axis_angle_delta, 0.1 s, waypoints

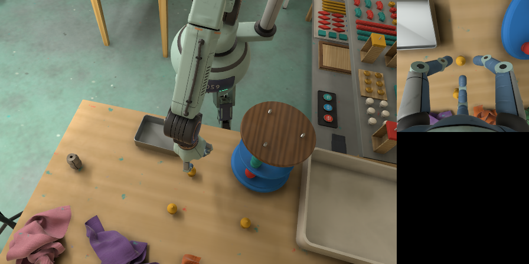R 409 -137 116, -15 17 -97, 81 58 -3, 46, tips 0 -31 146, 27 15 147, -27 15 147. Base. Camera 828 -226 962, -51 12 -85, 13 99 6

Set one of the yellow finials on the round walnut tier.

position: 1.0 -0.4 -4.6; rotation: -0.29 -0.40 0.87 25.4; gripper: 4.6; thumb: 0.0 0.0 0.0; index: 0.0 0.0 0.0; middle: 0.0 0.0 0.0
base: -0.1 0.0 0.0
